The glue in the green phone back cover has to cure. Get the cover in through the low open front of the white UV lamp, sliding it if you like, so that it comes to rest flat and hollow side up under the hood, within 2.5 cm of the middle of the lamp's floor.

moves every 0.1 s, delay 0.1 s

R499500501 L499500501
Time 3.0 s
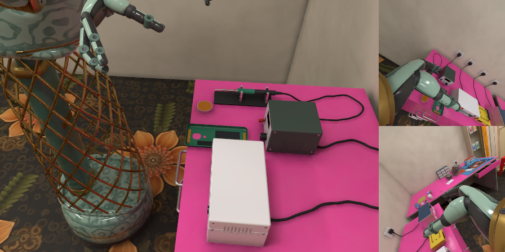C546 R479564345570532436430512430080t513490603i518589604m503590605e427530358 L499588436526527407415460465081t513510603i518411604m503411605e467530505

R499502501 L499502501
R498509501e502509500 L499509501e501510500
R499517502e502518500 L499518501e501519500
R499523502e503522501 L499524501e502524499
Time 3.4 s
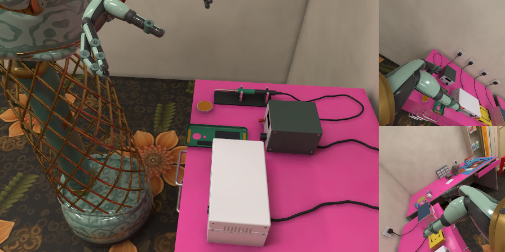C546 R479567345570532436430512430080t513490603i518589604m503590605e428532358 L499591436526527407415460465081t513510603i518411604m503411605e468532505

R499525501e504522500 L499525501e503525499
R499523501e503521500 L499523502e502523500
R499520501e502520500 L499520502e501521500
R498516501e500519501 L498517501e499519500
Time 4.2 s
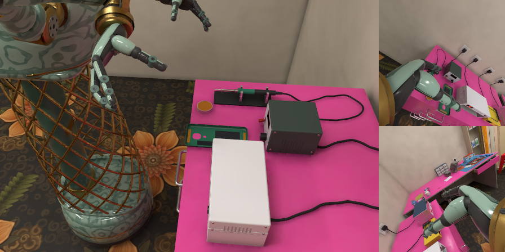C546 R479581345570532436430512430080t513490603i518589604m503590605e427548358 L499606436526527407415460465081t513510603i518411604m503411605e467548505

hold
hold
R504512510500497502500e513493510
R509525520500494504500e526487521
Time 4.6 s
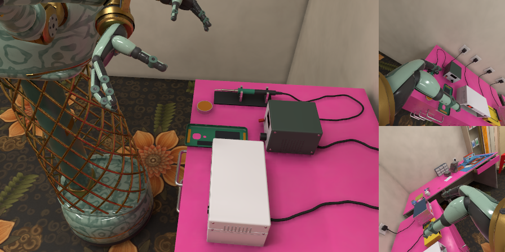C546 R480583346571532437431511428080t513490603i518589604m503590605e429547360 L499606436526527407415460465081t513510603i518411604m503411605e467548505

R512533526500492506500e536486530
R514537530501491508500e542493531
R515538531502489509500e543503527
R515537531502487510500e539507529
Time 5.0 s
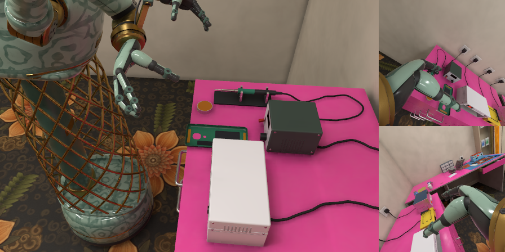C546 R486597357574539445439505421080t513490603i518589604m503590605e442543370 L500606436526527407415460465081t513510603i518411604m503411605e467548505

R514535531502486511500e534510528
R513532532502485511500
R512529532502485511500
R512527531501485512500
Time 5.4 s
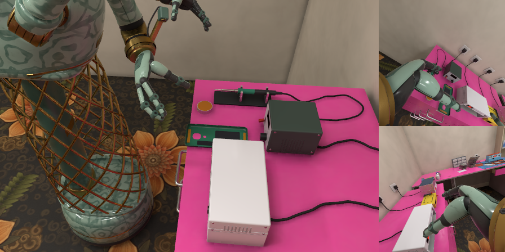C546 R492613372576552462457497410080t513490603i518589604m503590605e457547382 L499606436526527407415460465081t513510603i518411604m503411605e467548505

R511527530502484512500
R511527530502484511500
R512530528501485511500
R512534525501485511500
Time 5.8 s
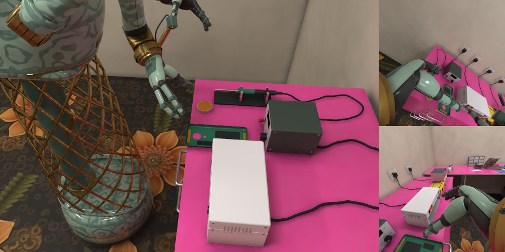C546 R497625386573566480479493402080t513490603i518589604m503590605e465554390 L499606436526527407415460465081t513510603i518411604m503411605e467548505

R513538519502487510500
R513541514502490508500
R511537507501494504500
R508528502
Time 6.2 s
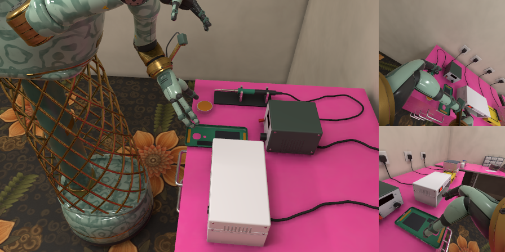C546 R503643394566575493497492400080t513490603i518589604m503590605e472565396 L500606436526527407415460465081t513510603i518411604m503411605e467548505

R503515500
R500504500
hold
hold
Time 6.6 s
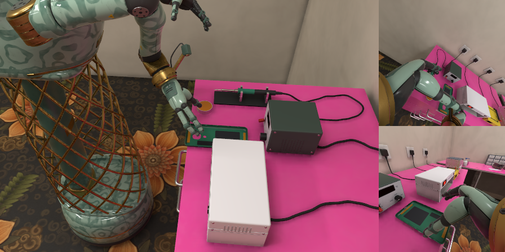C546 R505649394565575493498493400080t513490603i518589604m503590605e474572397 L499606436526527407415460465081t513510603i518411604m503411605e467548505

hold
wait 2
R498500500
hold
hold
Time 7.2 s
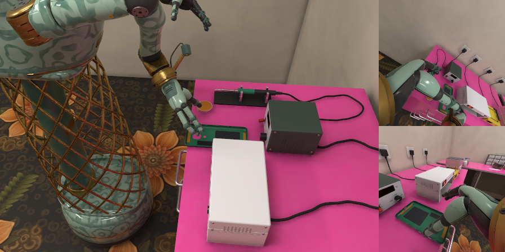C546 R505648394565575493498493400080t513490603i518589604m503590605e474572397 L499606436526527407415460465081t513510603i518411604m503411605e467548505

hold
R505515497
R510530495
R509531497
R506525499
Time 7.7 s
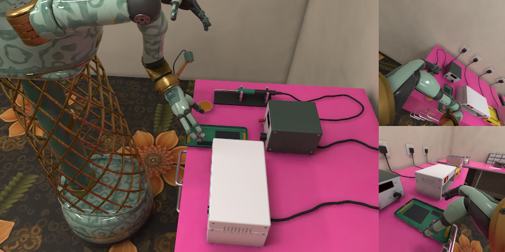C546 R508657393566575493498492400080t513490603i518589604m503590605e476580398 L499606436526527407415460465081t513510603i518411604m503411605e467548505

R502518500
R500512500
R499506500
hold
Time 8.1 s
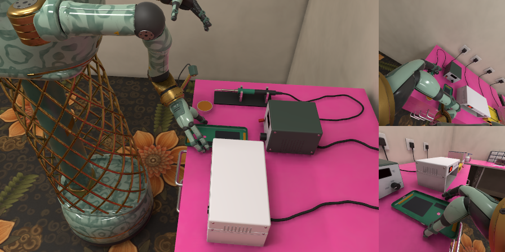C546 R509663393566575493498492400080t513489603i518589604m504590605e476585399 L499606436526527407415460465081t513510603i518411604m503411605e467548505

hold
Rt499504501i500496501m499495500
Rt499512501i500488501m499487500
Ri500488501
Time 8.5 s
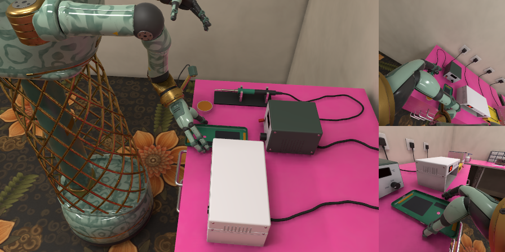C546 R509664393566575493499492400080t515491604i518584605m505588605e476586399 L499606436526527407415460465081t513510603i518411604m503411605e467548505

Rt498514501i500488500m499487501
Rt497504501i500501500m499498501
Rt497508502i500499501m499496501
Rt498514502i500495501m499494501
Rt498516502i500492501m499492501
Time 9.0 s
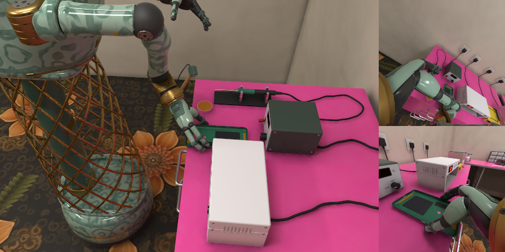C546 R509664393566575493498492400072t515497605i518578606m505585605e476586399 L499606437526527407415460465081t513510603i518411604m503411605e467548505

hold
R500502499t497515501
R500501499
R500500499
R499499499
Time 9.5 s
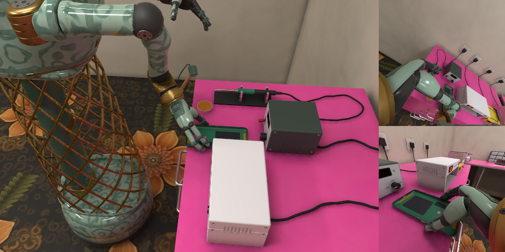C546 R509663393566575493498492400071t515498605i518578606m505585605e476585399 L499606437526527407415460465081t513510603i518411604m503411605e467548505

R499498499500500499500
R499495500500500498500
R498492500500500497500t499512501m500490500
R497490500500500496500
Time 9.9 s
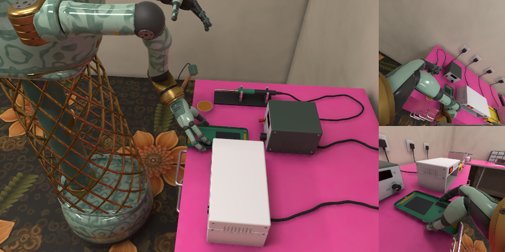C546 R509662393567574493498493400066t514500605i518571607m504587605e476585399 L500606436526527407415460465081t513510603i518411604m503411605e467548505

R498493500
hold
hold
hold
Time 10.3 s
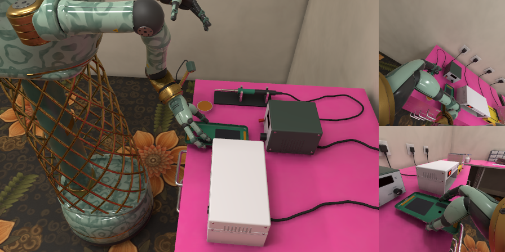C546 R509660393569572494498493400066t514500605i518570607m503586605e476583399 L499606436526527407415460465081t513510603i518411604m503411605e467548505

R495500497499496499500
R492500493499491499500
R490500490500488498500
R489500488500486497500
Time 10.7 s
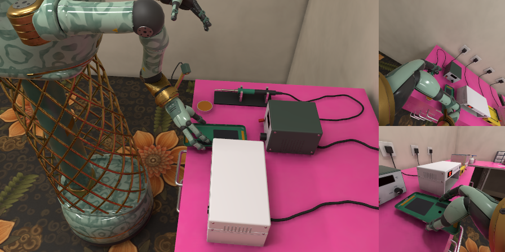C546 R507660391570571499507492401066t514500605i518570607m503586605e476583398 L499606436526527407415460465081t513510603i518411604m503411605e467548505

R488500486500484497500
R487501486500483498500
R488501486500483498500
R488500486500482499500
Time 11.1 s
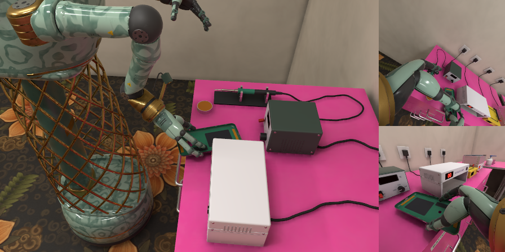C546 R503660386571569517531492405066t514500605i518570607m503586605e476583393 L499606436526527407415460465081t513510603i518411604m503411605e467548505

R489499486500482500500
R490500486500482500500
R490500486500482500500
R490500485500482500500
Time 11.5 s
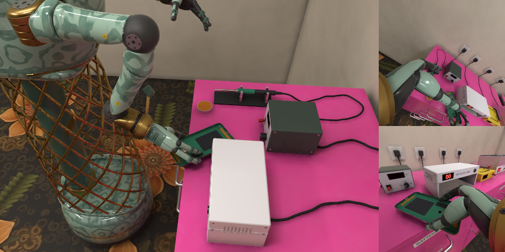C546 R498660379562568538559492419066t514500605i518570607m503586605e474585384 L499606436526527407415460465081t513510603i518411604m503411605e467548505

R491500485500482500500
R493500485500482500500
R494499484500482500500
R495499483500482499500
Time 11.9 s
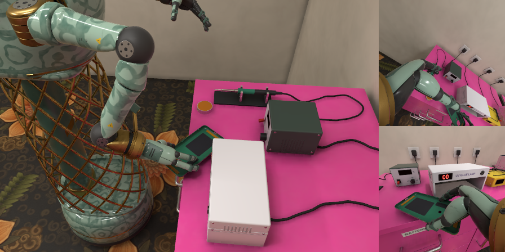C546 R495660373551568552576492436066t514500605i518570607m503586605e472587380 L499606436526527407415460465081t513510603i518411604m503411605e467548505

R496500481500483500500
R498499479500483500500
R498499475499482500500
R498500471499483499500
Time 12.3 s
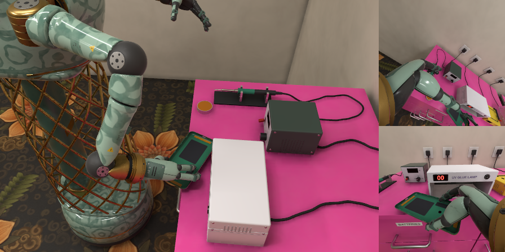C546 R493660364535568564591492459066t514500605i518570607m503586605e469591373 L499606436526527407415460465081t513510603i518411604m503411605e467548505

R499501467500485499500
R500501465500488499500
R501501468499492499500
R504502474498497498500
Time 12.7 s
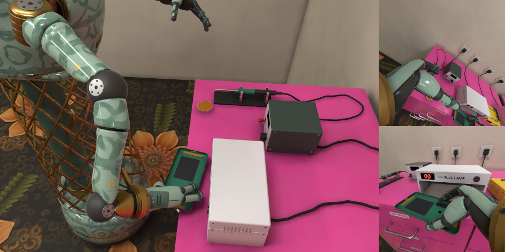C546 R493661349520568571598492480066t514500605i518570607m503586605e461599363 L499606436526527407415460465081t513510603i518411604m503411605e467548505

R510501483498502497500
R514501490499505497500
R511502496499505498500
R505503499t500508501m500491501
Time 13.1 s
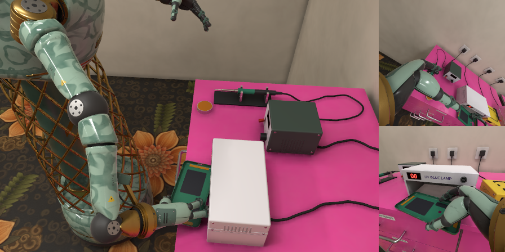C546 R497662342523568569597489478066t514500605i518570607m503586605e451606357 L499606436526527407415460465081t513510603i518411604m503411605e467548505

R502502502t500503500m500497500
Rt500499500i500501500m500501500
R499499502t500498500i500503500m500502500
Rt500497500i500504500m500503500
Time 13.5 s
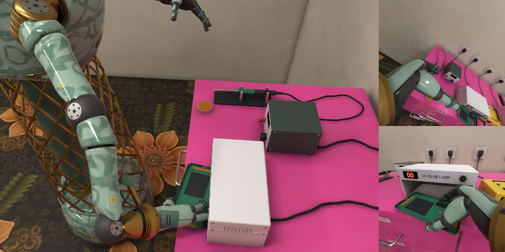C546 R499663341524568569597489477068t514498605i518571607m503588605e450608357 L499606436526527407415460465081t513510603i518411604m503411605e467548505

Rt500496500i500505501
Rt500494499i500511499
Rt499495499i500512498
Rt499496499i500510497
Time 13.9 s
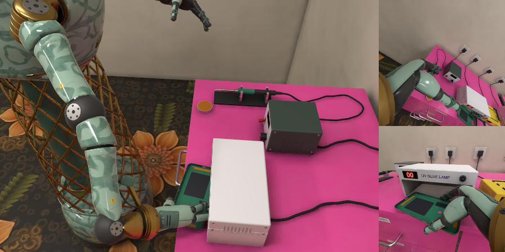C546 R499663341525569569597488477079t514493604i518580607m503590605e450609357 L499606436526527407415460465081t513510603i518411604m503411605e467548505

hold
Rt500498499
Ri500504499
hold
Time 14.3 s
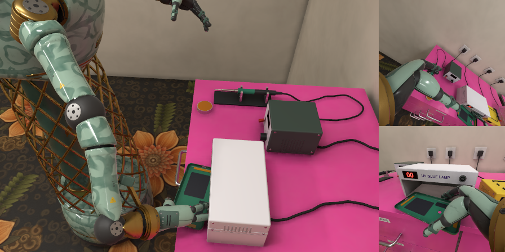C546 R499663341525569569597488477080t513490603i518585606m503590605e450609357 L499606436526527407415460465081t513510603i518411604m503411605e467548505

hold
hold
hold
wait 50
R498496503499502497500
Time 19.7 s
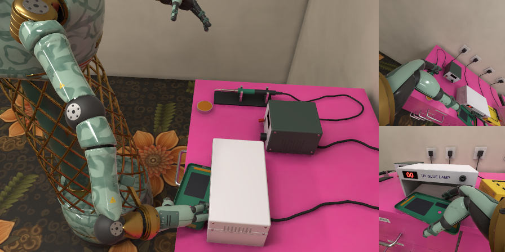C546 R499663341525569569597488477080t513490603i518588605m503590605e450609357 L499606436526527407415460465081t513510603i518411604m503411605e467548505

R497493504498504495500
R494493507497507495500
R490494509497511497500
R487495511497514500500
